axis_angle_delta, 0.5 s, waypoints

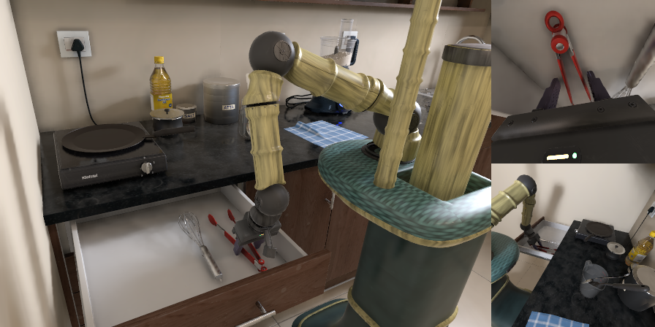R 136 387 17, 42 0 -91, -1 100 0, 52. Camera -504 776 620, 78 -45 -43, -48 -88 4

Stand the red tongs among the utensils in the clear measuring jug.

position: -0.2 0.0 0.0; rotation: -0.06 0.03 -1.00 0.1; gripper: 0.6
